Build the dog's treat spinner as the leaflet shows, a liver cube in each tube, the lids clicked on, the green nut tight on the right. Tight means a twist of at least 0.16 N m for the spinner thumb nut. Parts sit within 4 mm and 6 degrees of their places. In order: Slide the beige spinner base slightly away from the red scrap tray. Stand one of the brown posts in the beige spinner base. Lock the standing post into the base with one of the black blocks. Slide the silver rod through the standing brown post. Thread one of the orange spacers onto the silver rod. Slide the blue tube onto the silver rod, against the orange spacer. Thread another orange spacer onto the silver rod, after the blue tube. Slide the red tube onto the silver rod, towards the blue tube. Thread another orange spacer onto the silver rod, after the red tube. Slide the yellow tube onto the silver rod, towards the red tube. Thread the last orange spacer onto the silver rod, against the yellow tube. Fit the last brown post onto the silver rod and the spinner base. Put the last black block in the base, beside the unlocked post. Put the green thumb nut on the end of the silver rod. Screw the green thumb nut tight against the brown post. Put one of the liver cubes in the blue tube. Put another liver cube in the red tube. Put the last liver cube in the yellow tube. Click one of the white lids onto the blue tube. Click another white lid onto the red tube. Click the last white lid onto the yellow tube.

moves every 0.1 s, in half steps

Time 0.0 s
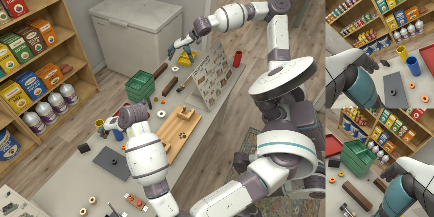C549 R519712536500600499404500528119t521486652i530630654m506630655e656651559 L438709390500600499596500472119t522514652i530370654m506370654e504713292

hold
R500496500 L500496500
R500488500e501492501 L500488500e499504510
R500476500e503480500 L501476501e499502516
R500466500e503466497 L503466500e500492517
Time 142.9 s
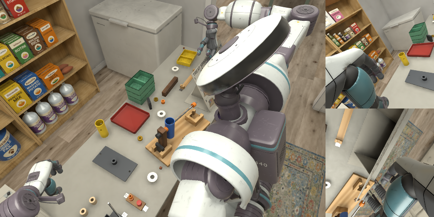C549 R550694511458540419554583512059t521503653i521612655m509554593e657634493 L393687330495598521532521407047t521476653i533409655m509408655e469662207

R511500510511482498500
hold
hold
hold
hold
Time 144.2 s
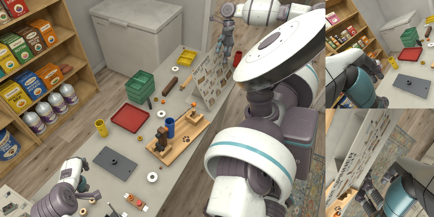C549 R579694515462542418554582518059t521503653i521612655m509554593e681635497 L421687333496598521532521408047t521476653i533409655m509408655e494662209

B453463501
B454464501
B456466501
B460469500
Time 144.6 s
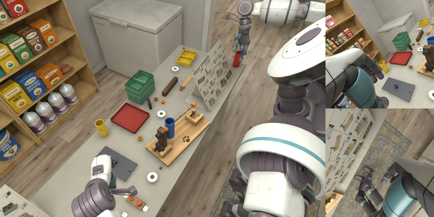C549 R603694517462542418554583518059t521503653i521612655m509554593e705635499 L445686335495598521532521408047t521476653i533409655m509408655e519662211

B465473500
B472478500
B480484501
B488491501
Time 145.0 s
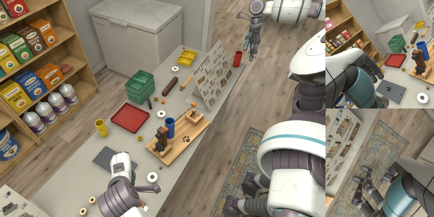C549 R617694518462542418553583518059t521503653i521612655m509554593e720634501 L459686336495598521532521408047t521476653i533409655m509408655e534662212

hold
hold
hold
hold
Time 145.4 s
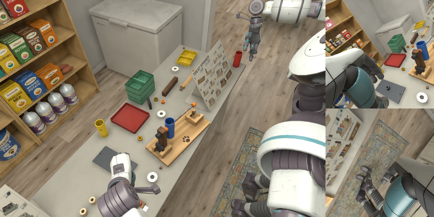C549 R616694518462542418554582518059t521503653i521612655m509554593e722635501 L458687335495598521532521408047t521476653i533409655m509408655e536662212

hold
hold
hold
hold
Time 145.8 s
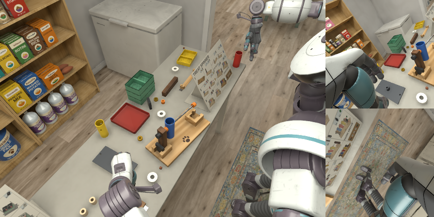C549 R617694518462542418554583518059t521503653i521612655m509554593e722635501 L459687336495598521532521408047t521476653i533409655m509408655e536662212

hold
R502512525506504498500
R505526553512508497500
R509540577517510497500
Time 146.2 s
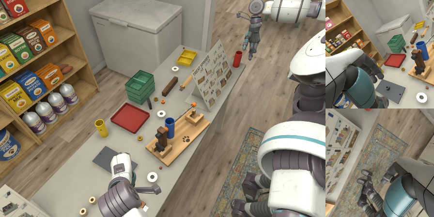C549 R617697523461546420555581520059t521503653i521612655m509554593e721635501 L459687335495598521532521408047t521476653i533409655m509408655e536662212

R509544589520512494500
R509546593522514491500
R509546593523514488500
R511546592522514486500
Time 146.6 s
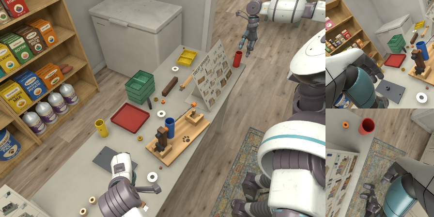C549 R619708545457560432562574526059t521503653i521612655m509554593e717637505 L459687335495598521532521408047t521476653i533409655m509408655e536662212

R511544592523514483500
R512544594525514480500
R512544594524514475500
R514544593524514471500
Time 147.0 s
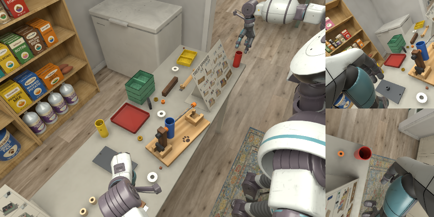C549 R622718565461575446575560530059t521503653i521612655m509554593e710642510 L459687335495598520532521408047t521476653i533409655m509408655e536662212

R515544590522514464500
R517546586523512457500
R518546581521512451500
R517546568518512446500e411554535
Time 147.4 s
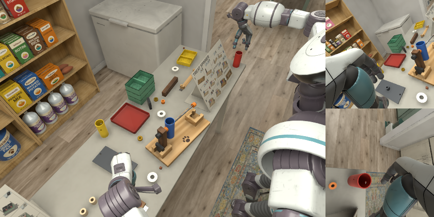C549 R626727583482590460591531529059t521503653i521612655m509554593e696653517 L459687335495598520532521408047t521476653i533409655m509408655e536662212

R514542552513512446500
R510530534510510456500e423526525
R507522519507506467500e442504518
R506512513505504478500e461488510
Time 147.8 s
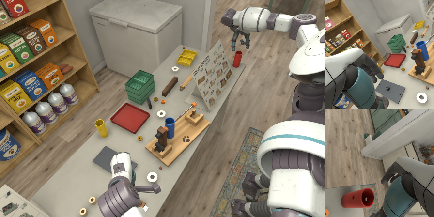C549 R629734590505594466597503524059t521503653i521612655m509554593e681659522 L459687336495598520532521408047t521476653i533409655m509408655e536662212

Re478490507
hold
R500500500502500499500
hold
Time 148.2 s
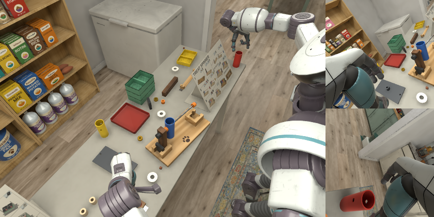C549 R630734590508594467597500523059t521503653i521612655m509554593e678658523 L459687335495598521532521408047t521476653i533409655m509408655e536662212

hold
R497518502t500503500i500498500
R492536503t500506500i500496500
R492550503i500496500
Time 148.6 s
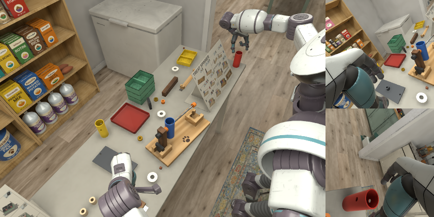C549 R629737590508594467597500523056t521506653i521610655m509554593e676659523 L459687335495598521532521408047t521476653i533409655m509408655e536662212

R493550504t500505500i500496500
R498546501t500505500i500495500
R498538501t500505500
R500522500t500505500i500495500
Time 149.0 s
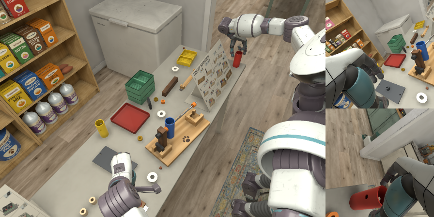C549 R628748591508594466597500523046t522513653i521604655m509554593e673662523 L459687336495598521532521408047t521476653i533409655m509408655e536662212

R500510500t500505500i500495500
Rt500504500i500495500
Rt500504500i500495500
Rt500504500i500495500
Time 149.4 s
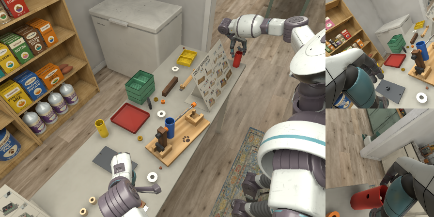C549 R628748591508594467597500523038t522518653i521598655m509554593e673663523 L459687335495598521532521408047t521476653i533409655m509408655e536662212

Rt500504500i500495500
Rt500504500i501495500
Rt500503500i501495500
Rt500503500i501495500
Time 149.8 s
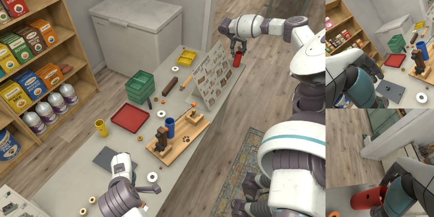C549 R628748591508594467597500523032t521521653i522593655m509554593e673663523 L459687335495598521532521408047t521476653i533409655m509408655e536662212

Rt500503500i500495500
Rt500504500i500499500
Ri500496499m500500499
Rt501509499i501490498m500500496
Rt501513498i502485497
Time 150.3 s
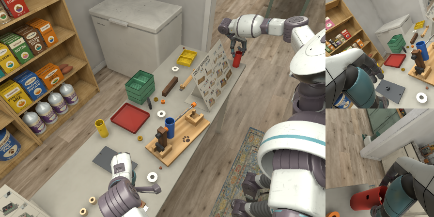C549 R628748591508594467597500523029t521523653i522590654m509554591e673663523 L459687335495598521532521408047t521476653i533409655m509408655e536662212

Rm500500496
Rt501515498i502486498m500500496
Rm500500496
Rm500500496e498490501
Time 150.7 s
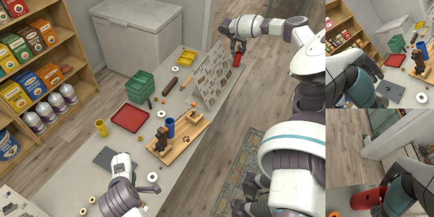C549 R628748591508594467597500523027t521524653i522589655m509554586e673663523 L459687335495598521532521408047t521476653i533409655m509408655e536662212

Rm500500496
Re495480503
Rm500500496e493478504
Re493476504
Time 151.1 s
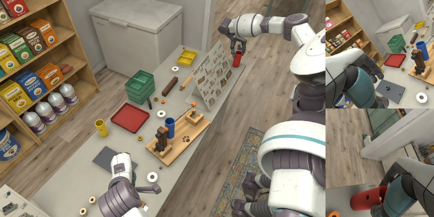C549 R628748591508594467597500523027t521524653i522589655m509554582e672659524 L459687335495598521532521408047t521476653i533409655m509408655e536662212

hold
Rm500501498e493482504
Re490476504
hold
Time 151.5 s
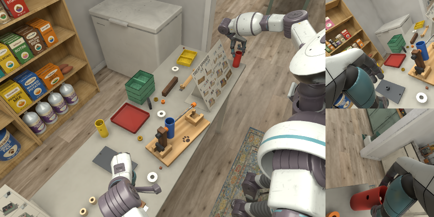C549 R628748591508594467597500523028t521524653i522589655m509555579e671655525 L459687335495598520532521408047t521476653i533409655m509408655e536662212

hold
hold
hold
R500494500
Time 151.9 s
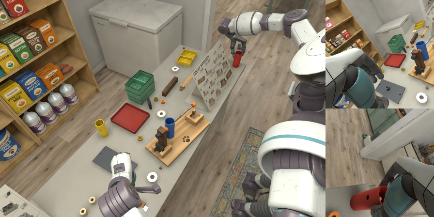C549 R628748591508594467597500523028t521524653i522589655m509555578e671654525 L459687335495598521532521408047t521476653i533409655m509408655e536662212

R496468500500498500500
R485440502501496502500
R454432510506492506500
R423444516510486508500
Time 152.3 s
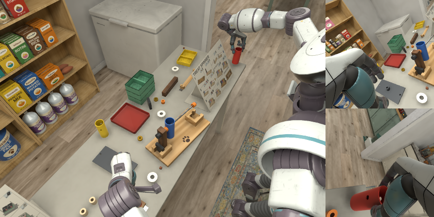C549 R625739592507595469597501526028t521524653i522589655m509556578e672652525 L459687336495598521532521408047t521476653i533409655m509408655e536662212

R396460516510480508500e453482508
R387472512510476508500
R384478504510474508500
R388482491510472508500
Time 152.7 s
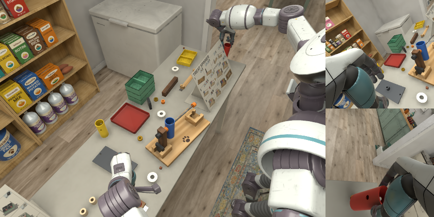C549 R602732595506597476591505541028t521524653i522589655m509556578e662649526 L459687336495598520532521408047t521476653i533409655m509408655e536662212

R391482477509470506500
R392484464506470506500
R395484450504468507500
R397486442503468505500
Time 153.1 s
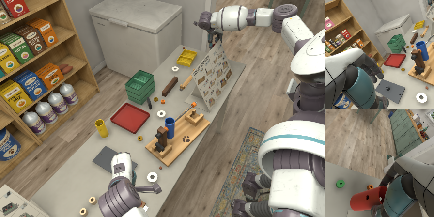C549 R580728588506598482580506560028t521524653i522589655m509556578e654648527 L459687335495598520532521408047t521476653i533409655m509408655e536662212

R404488435502466503500e472488501
R410490429502466503500e471488502
R416490423502466503500e475490502
R415490419502466503500e472494501
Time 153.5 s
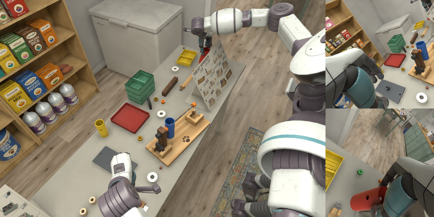C549 R562726574508599486563505578028t521524653i522589655m509556578e648646527 L459687335495598520532521408047t521476653i533409655m509408655e536662212

R419492417502466503500e471494499
R422492414501466502500
R426492409501466502500t503514497
R429494407503466501500
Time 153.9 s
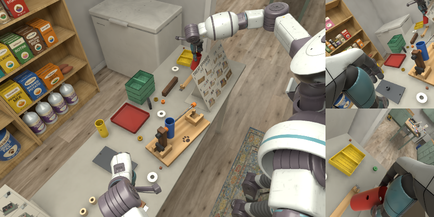C549 R547724558510599490545505589028t521524653i522589655m509556578e641645527 L459687336495598521532521408047t521476653i533409655m509408655e536662212

R430492405503466501500
R432492404503464501500e460490497
R437492400503464501500e459488495
R441492400504464500500e459490495
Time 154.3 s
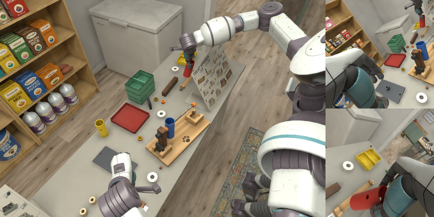C549 R532723536512599497518501598028t523524653i522589655m509556578e633644526 L459687335495598520532521408047t521476653i533409655m509408655e536662212

R448492396504464500500e455494493
R453496392503462498500e455496493
R461492390503462498500e457492492
R470496386505462497500t500514498
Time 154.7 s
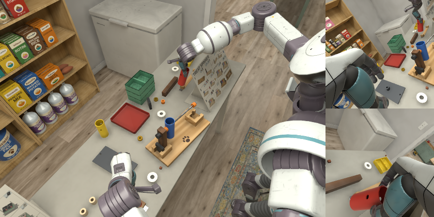C549 R522722515513599504491498600028t523524653i522589655m509556578e624642525 L459687335495598520532521408047t521476653i533409655m509408655e536662212

R484496385504462495500
R498498385503464493500
R518500387502466492500
R536504392502470489500
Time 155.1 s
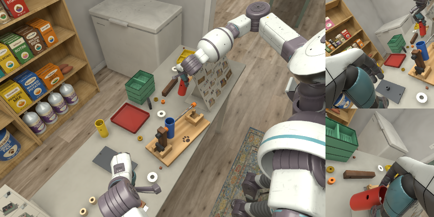C549 R522721491516598511465495594028t522524653i522589655m509555578e616641523 L459687335495598520532521408047t521476653i533409655m509408655e536662212

R558508404500478488500e485496495
R575514420499488487500e494494499
R591520445496502486500e506478501
R593524464494512487500e510480501
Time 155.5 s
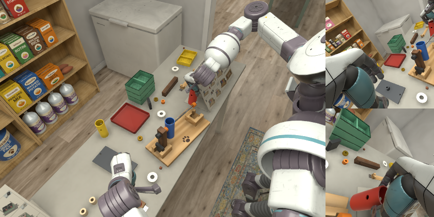C549 R537724474522597513456498590028t522524653i522589655m509555578e614640523 L459687335495598521532521408047t521476653i533409655m509408655e536662212

R564520471494514490500e496478498
R527512468496512493500e469476489
R501504478e466478488
hold
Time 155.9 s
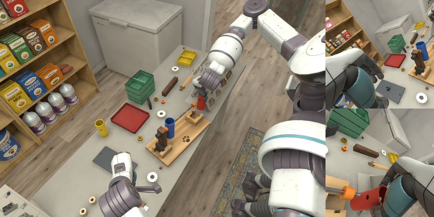C549 R546726469527596509462502593028t522524653i522589655m509555578e611635521 L459687336495598520532521408047t521476653i533409655m509408655e536662212

hold
R502498503499500498500
hold
hold
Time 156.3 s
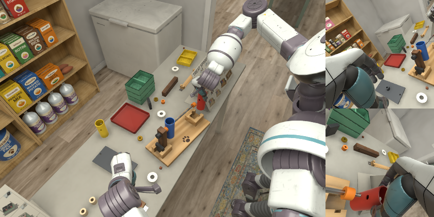C549 R546727469528596509462503593028t522524653i522589655m509555578e611635521 L459687336495598521532521408047t521476653i533409655m509408655e536662212

R490500488501504502500
R481498477e458486482
R476498473501504502500e451474479
R478496476e459472481
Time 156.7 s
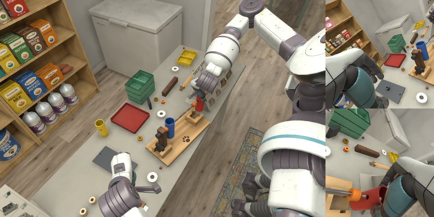C549 R542726465527596509465501593028t522524653i522589655m509555578e605633519 L459687336495598520532521408047t521476653i533409655m509408655e536662212

R482498478e462484481
R483498480
R482500483
R481496481
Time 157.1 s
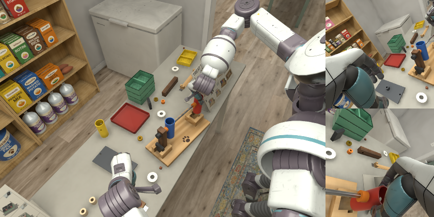C549 R539726461527596509465501594028t522524653i522589655m509555578e598631516 L459687335495598520532521408047t521476653i533409655m509408655e536663212

R480498480e472492485
R479498478e466482479
R480496480e467474478
R482498478e467476478
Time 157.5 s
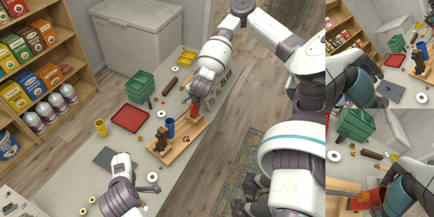C549 R535726457527596509465501594028t522524653i522589655m509555578e591628512 L459687335495598520532521408047t521476653i533409655m509408655e536662212

R481496481e471484480
R480498480
R476496477
R472496470
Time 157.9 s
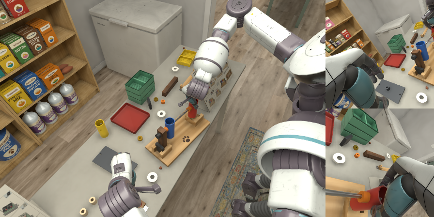C549 R530725453527596509465501594028t522524653i522589655m509555578e585626508 L459687336495598520532521408047t521476653i533409655m509408655e536662212

R465498460e453490466
R455496451e434470445
R447494446e431468440
R449496445e441484448
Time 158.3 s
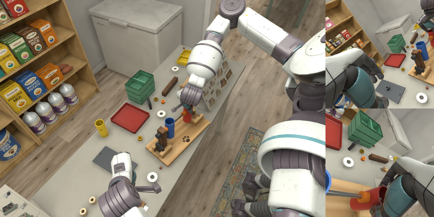C549 R523725445527596509465501594028t522524653i522589655m509555578e573622499 L459687336495598520532521408047t521476653i533409655m509408655e536662212

R450494447e448502455
R452492450e452502454
R458500453e455510460
R461494461
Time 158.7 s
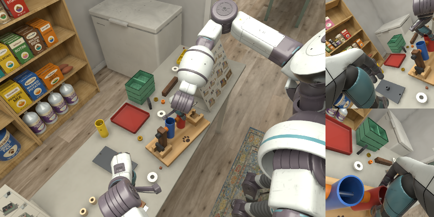C549 R512724433527596509465501594028t522524653i522589655m509555578e563622489 L459687336495598520532521408047t521476653i533409655m509408655e536662212

R478500476
R492498491
hold
hold
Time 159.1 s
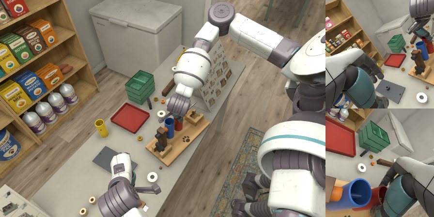C549 R509724430527596509465501594028t522524653i522589655m509555578e560623487 L459687335495598521532521408047t521476653i533409655m509408655e536662212

hold
hold
hold
Rt500507499i501493499e498486494
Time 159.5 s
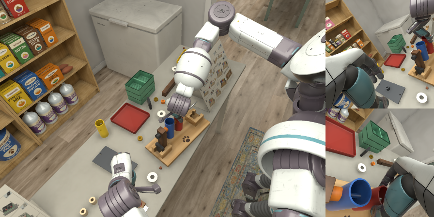C549 R509724430527596509465501594028t521524653i522589655m509555578e560623487 L459687335495598521532521408047t521476653i533409655m509408655e536662212

R500498500t501500500i500499500
Rt500499500i500501500e497482492
hold
Rt500499500i500501500
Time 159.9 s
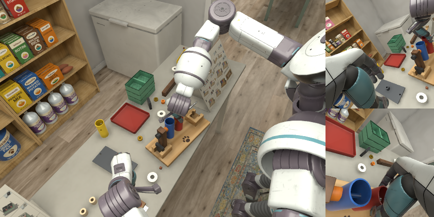C549 R509724430527596509465501594031t522522653i522591655m509555578e560620485 L459687335495598520532521408047t521476653i533409655m509408655e536663212

R500494500
R500474500t500495500i500505500m500500501e505466492
R501450502t500492500i499509500m500499507e514450496
R506428510497500499500t500490500i499511500m500498509e532448513
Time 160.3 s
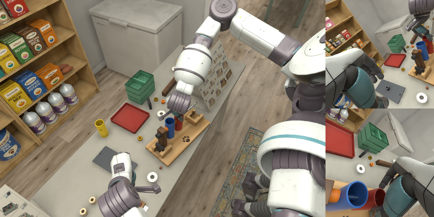C549 R509718430527596509465501594037t521518653i522596655m509555580e561614485 L459687336495598521532521408047t521476653i533409655m509408655e536662212

R518424524492500498500t500494500m500498509e554456537
R538432552483500499500m500500507
R554444577473502498500m499501505
R568464592468502499500m499501504
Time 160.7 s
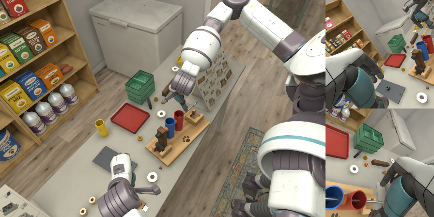C549 R516705438528596498465512593046t522512653i521603655m509554591e578608498 L459687335495598521532521408047t521476653i533409655m509408655e536662212

R571476597471502502500e657516602
R570486595473504505500m500500501e664522590
R570492595474504507500e670530577
R570494595476504511500
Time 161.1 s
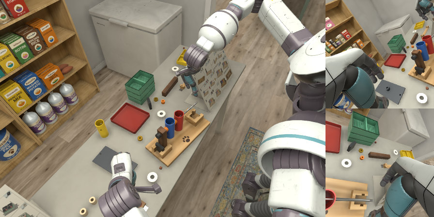C549 R530701457524595478466529590046t521512653i521603655m508554593e612612517 L459687336495598521532521408047t521476653i533409655m509408655e536662212

R573500596479504511500
R573504596482506513500
R570504595486506516500
R570506595489506516500
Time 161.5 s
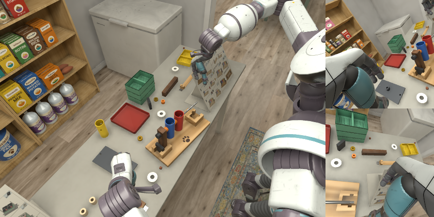C549 R544701476514593465466538586046t521512653i521603655m508554593e648623525 L459687336495598521532521408047t521476653i533409655m509408655e536662212

R570506593492506517500
R572508592495506518500
R572510592496508517500
R573512593501508516500
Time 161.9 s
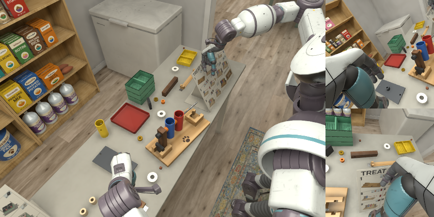C549 R558703495501592460465538586046t521512653i521603655m508554593e680636522 L459687335495598521532521408047t521476653i533409655m509408655e536662212

R572512592503508517500
R573514589505508516500
R573516586507508515500
R573516586509508514500e597546443
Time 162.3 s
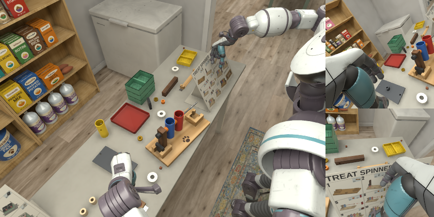C549 R572705514489592463466531588046t521512653i521603655m508554593e704646513 L459687335495598521532521408047t521476653i533409655m509408655e536662212

R575516585507508512500e591548442
R574518583509508511500e582546443
R574520583511508510500e573538444
R574524583513508509500e561532447
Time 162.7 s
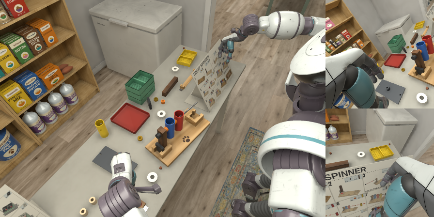C549 R586709532479593469468523592046t521512653i521603655m508554593e721655501 L459687335495598521532521408047t521476653i533409655m509408655e536662212

R572526584513508506500e556530450
R569528582513508506500e548522456
R567534583514506503500e536518463
R561538585513506501500e523516473
